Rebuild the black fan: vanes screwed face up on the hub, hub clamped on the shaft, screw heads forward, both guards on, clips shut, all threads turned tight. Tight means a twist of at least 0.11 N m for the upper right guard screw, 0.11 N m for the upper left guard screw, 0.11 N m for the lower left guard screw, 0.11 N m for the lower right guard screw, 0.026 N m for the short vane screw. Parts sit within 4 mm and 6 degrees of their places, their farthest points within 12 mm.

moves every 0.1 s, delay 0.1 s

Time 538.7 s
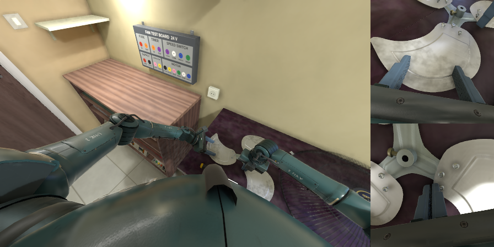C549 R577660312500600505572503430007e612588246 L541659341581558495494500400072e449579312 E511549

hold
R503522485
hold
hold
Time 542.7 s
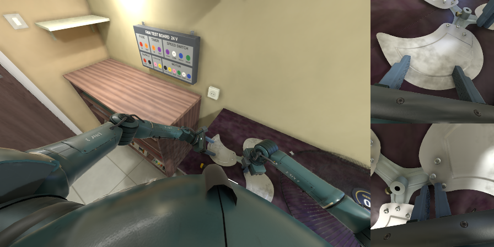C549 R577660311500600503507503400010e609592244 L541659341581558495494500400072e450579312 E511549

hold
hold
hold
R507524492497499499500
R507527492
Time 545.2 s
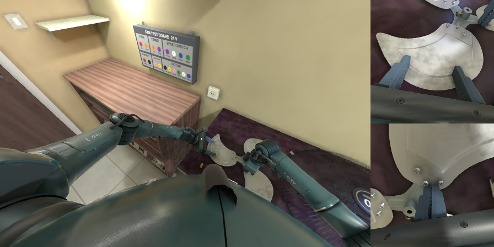C549 R579659311502600502433503426003e604597240 L541658341581558495494500400072e449578312 E511549

R500503501
hold
R501502502
hold
hold
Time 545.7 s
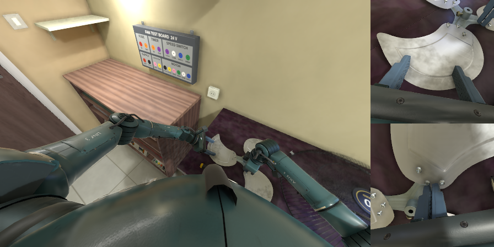C549 R579660311502600502433502426003e604597241 L541658341581558495494500400072e449578312 E511549

hold
hold
R501502501500500500509
hold
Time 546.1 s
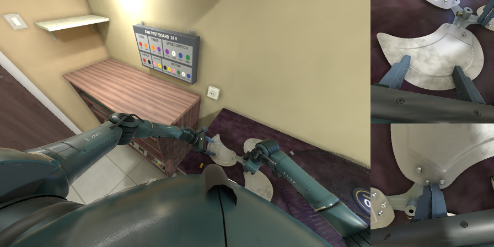C549 R579660311502600502433502426003e604597241 L541658341581558495494500400072e449578312 E511549

hold
hold
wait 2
R496514496498500501500
R494524491498497502500
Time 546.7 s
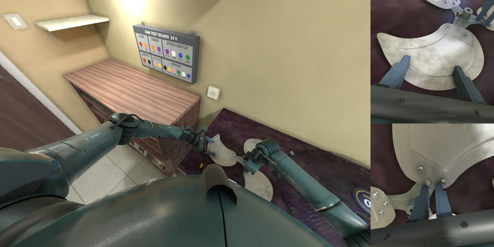C549 R579660311502600502433503426011e604597241 L541658341581558495494500400072e449578312 E511549

R493526490498477502500
R494526490497455501500
R495526489496443500500
R498526489497439500500
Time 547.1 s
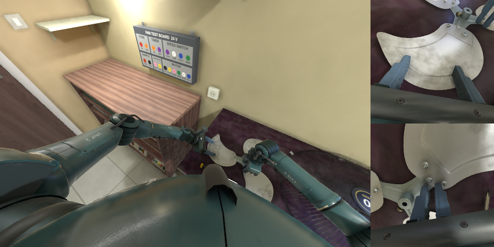C549 R578660312501600503468503405011e606595242 L541659341581558495494500400073e450579313 E511549

R501526490498439500500
R504526490498440499500
R507526491498439499500
R510526493499439499500
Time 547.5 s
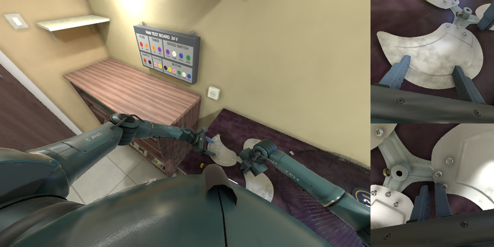C549 R575660311499600502550502414011e611590246 L541659341581558495494500400073e450579313 E511549

R512526495500439499500 L498520500
R512526496500439499500
R513526498500438498500
R513526500501438499500
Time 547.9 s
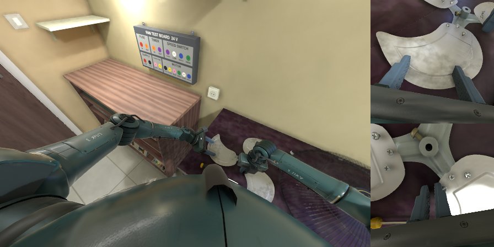C549 R575660309499600500598501482010e614586249 L541659341581558495494500400073e450579313 E511549

R512526500501439499500
R502504503499502501503 L502504503499500501500
R501504504499522501503
L502504502500500501500
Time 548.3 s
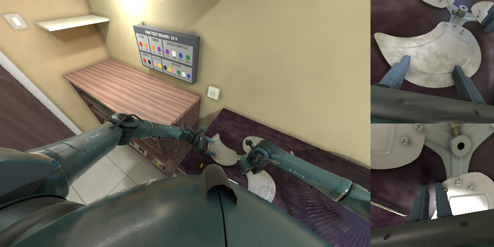C549 R575659308500600499599500515013e615582249 L540658340582558494494499400072e448578312 E511549

hold
hold
R501500500
R501496500500500501503
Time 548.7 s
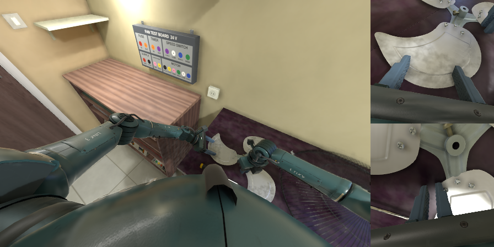C549 R575660308500600500599500516013e614583249 L541658341581558495494499400073e448578312 E511549

R501493501500500500503
R501492502
R500495501
R500499500500500500496
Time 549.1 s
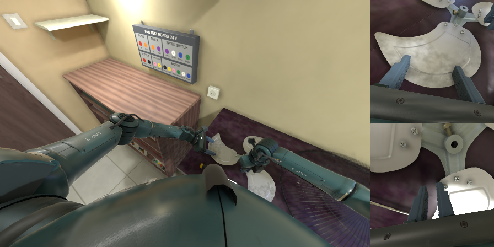C549 R575657308500600500599500516016e615582249 L541658341581558495494499400073e449578312 E511549

hold
hold
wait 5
R500500499
hold
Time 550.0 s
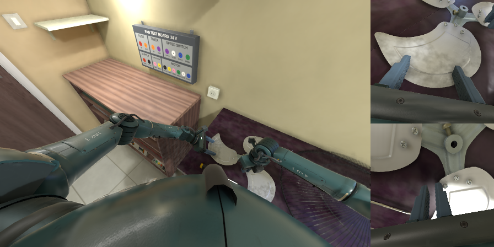C549 R575657308500600500599500516012e615582249 L541658341581558495494499400073e449578312 E511549

hold
hold
L499506500
L499509500
L499512499
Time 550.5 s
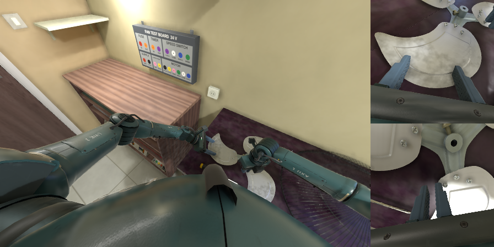C549 R575656308500600500599500516012e616582249 L541658341581558494494499400072e449579312 E511549

L498514499
L497516499
L497517500
hold
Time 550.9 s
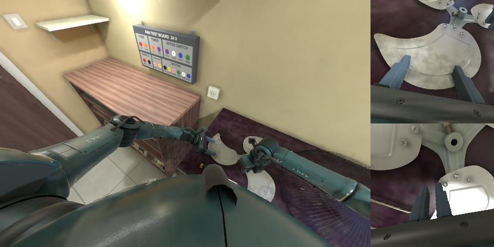C549 R575657308500600500599500516012e616582249 L542659341583556494494499400072e450580311 E511549

hold
L496518500
hold
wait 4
R501501501500496501503
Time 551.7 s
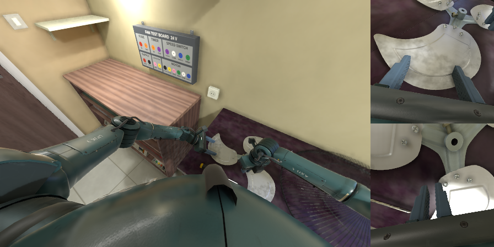C549 R575656308500600500599500516012e616582249 L542658341583555494494499400072e450581311 E511549

R501501501500477501500
R503501502500456500500
R505501502501445500500
R507502501501444500500
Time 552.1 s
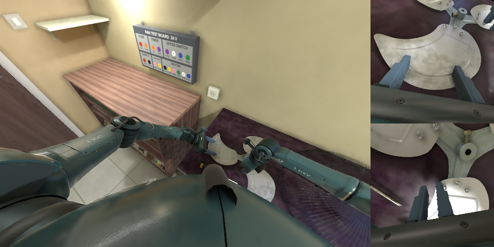C549 R576656308500600500583500555015e617580250 L542658341583555494494499400072e450581311 E511549

R508502501500443500500
R508501502500443500500
R508501501500443501500
R508501501500443501500
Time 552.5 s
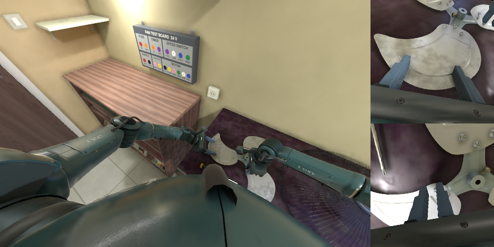C549 R578656308500600500516500599015e619576252 L542658341583555494494499400072e450581311 E511549

R506502501501443500500
R504502502501446500500
R502503502500466500500
R501504502499487500500
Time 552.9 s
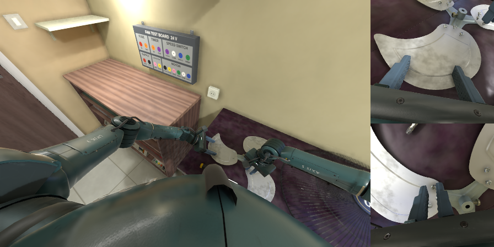C549 R581657308500600500442500581015e620572253 L542658341583555494494499400072e450581311 E511549

R500504501
R500503501
hold
hold
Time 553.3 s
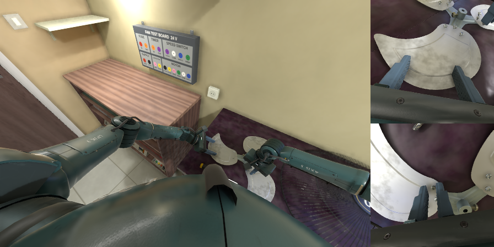C549 R581657308500600500438500578015e620572253 L542658341583555494494499400072e450581311 E511549

hold
hold
R501501502
R501501503
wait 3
R500503501
R499504501
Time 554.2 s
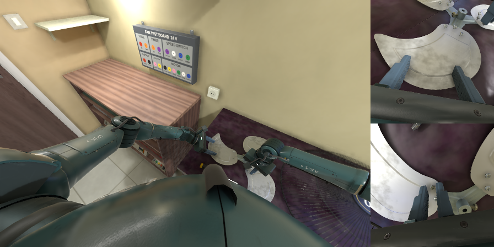C549 R581657308500600500438500578015e620572253 L542658341583555494494499400072e450581311 E511549

R499505501
R500506502
R500507501
R500507501
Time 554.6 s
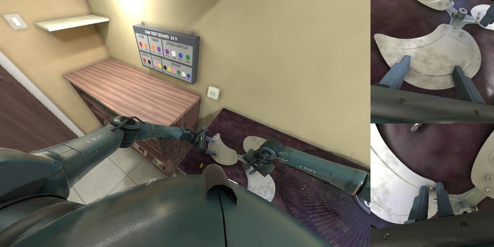C549 R580659308500600500438500578015e619573254 L542658341583555494494499400072e450581311 E511549

R500506501
R501506502
R501501501
hold
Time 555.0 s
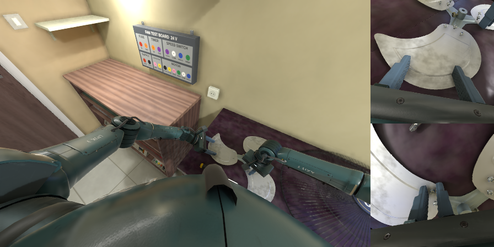C549 R580660309500600500438500578015e619573254 L542659342583556494494499400072e450581311 E511549

hold
hold
hold
hold
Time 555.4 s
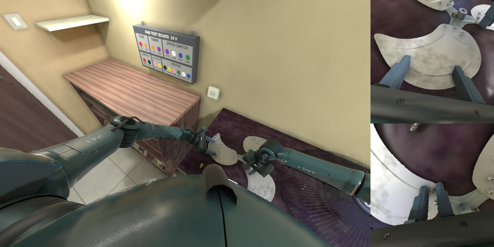C549 R580660308500600500438500578015e619573254 L542658341583555494494499400072e450581311 E511549

R498501500500500500497
R496500498
R497501497
R502501499
R508501505
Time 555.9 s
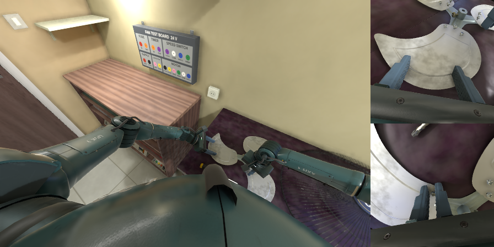C549 R579659307500600500438500578012e619573253 L542658341583555494494499400072e450580311 E511549

R512501510
R509502510
R501502507
R492501501
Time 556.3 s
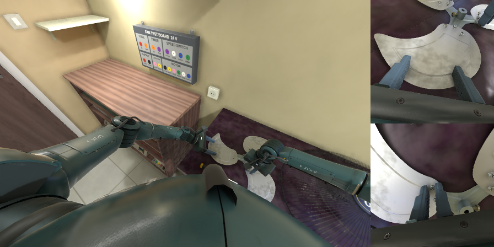C549 R582660309500600500438500578012e619573254 L542658341583556494494499400072e450581311 E511549

R489501494
R492501493
R500502496
R509502503
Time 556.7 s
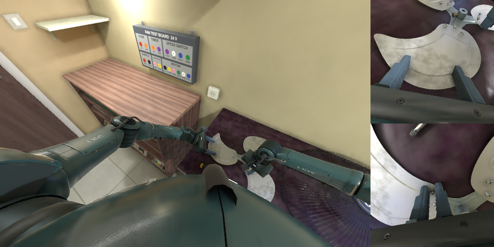C549 R579659308500600500438500578012e619573254 L542658341583556494494499400072e450580311 E511549

R512502508
R509501510
R501502507
R493501500
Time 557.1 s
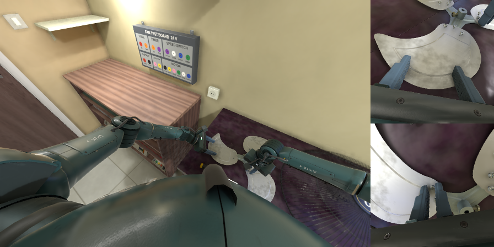C549 R582659309500600500438500578012e619573254 L542658341583556494494499400072e450580311 E511549

R489501494
R492502493
R500502496
R509502502
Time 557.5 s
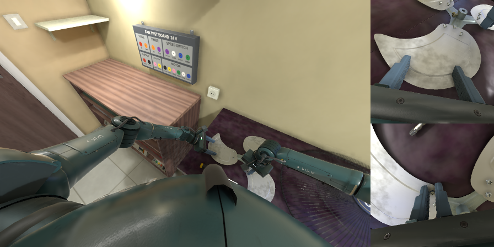C549 R579659308500600500438500578012e619573254 L542658341583556494494499400072e450581311 E511549

R512501508
R509501510
R502502507
R493502500
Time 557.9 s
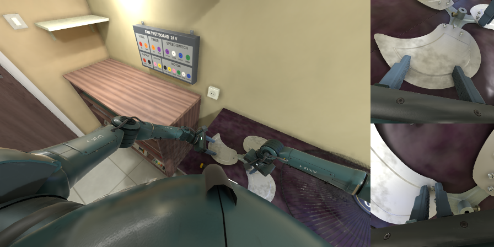C549 R582659309500600500438500578012e619573254 L542658341583555494494499400072e450580311 E511549

R489501494
R492501493
R500501496
R509502503
